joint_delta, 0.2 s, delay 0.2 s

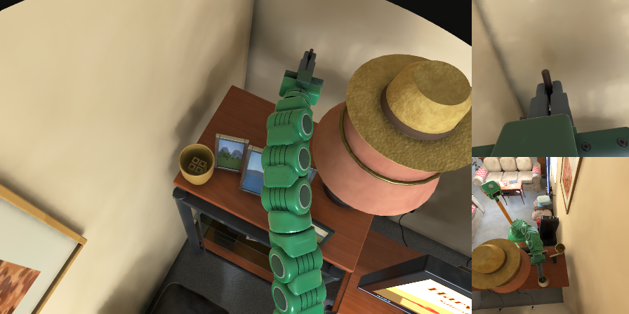R joints 30 12 10 5 -64 14 38, 483 -750 392, 17 -98 -5, -99 -17 1, 8. Camera 401 -91 1193, 14 -37 -92, -89 -45 4

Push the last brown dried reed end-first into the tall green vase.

R502482510542351485665498
